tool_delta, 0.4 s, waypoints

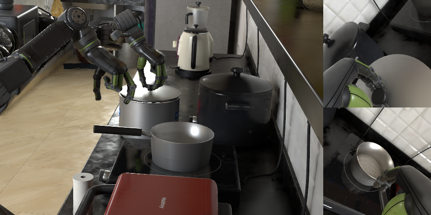R -112 409 1372, 0 100 0, 98 0 -19, 63, tips 15 8 124, 23 86 126, 6 86 125, -10 40 66, -21 39 59. L -16 463 1714, 1 100 1, -91 0 41, 23, tips 15 -26 124, 25 -62 125, 7 -64 125, -10 -40 58, -22 -40 53. Base. Camera 635, 1 30 95, 100 -4 0

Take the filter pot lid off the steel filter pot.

R500499500500500500501t500500500i500500500m500500500r500500501l501500500 L442504459500501489485t503472490i497515495m499514494r500499498l500499499 B500500500
